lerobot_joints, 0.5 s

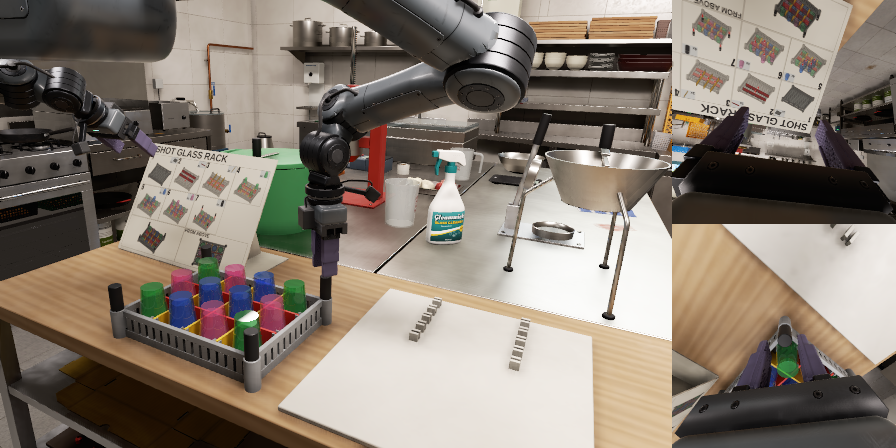R joints 50 52 -84 116 -75 -34 13, 320 -235 971, 2 -1 -100, -71 -71 0, 38. L joints -28 56 -2 138 -13 -53 66, 423 309 1131, 77 0 -64, 0 100 0, 94. Torso joints 630. Base. Camera -406 -550 1307, 88 36 -31, 38 -92 3
{"right_j1.pos": 49.6, "right_j2.pos": 52.0, "right_j3.pos": -84.3, "right_j4.pos": 115.5, "right_j5.pos": -74.9, "right_j6.pos": -34.3, "right_j7.pos": 12.7, "right_grip.pos": 41, "left_j1.pos": -28.5, "left_j2.pos": 56.5, "left_j3.pos": -2.2, "left_j4.pos": 137.6, "left_j5.pos": -12.6, "left_j6.pos": -53.1, "left_j7.pos": 66.5, "left_grip.pos": 100, "t1.pos": 630.3, "forward.pos": 0.0, "left.pos": 0.0, "turn_left.pos": 0.0}

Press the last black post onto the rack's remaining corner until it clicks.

{"right_j1.pos": 71.8, "right_j2.pos": 40.7, "right_j3.pos": -103.6, "right_j4.pos": 129.8, "right_j5.pos": -79.2, "right_j6.pos": -27.2, "right_j7.pos": 43.2, "right_grip.pos": 84, "left_j1.pos": -28.5, "left_j2.pos": 56.5, "left_j3.pos": -2.2, "left_j4.pos": 137.6, "left_j5.pos": -12.6, "left_j6.pos": -53.2, "left_j7.pos": 66.4, "left_grip.pos": 100, "t1.pos": 630.3, "forward.pos": 0.1, "left.pos": 0.0, "turn_left.pos": 0.0}
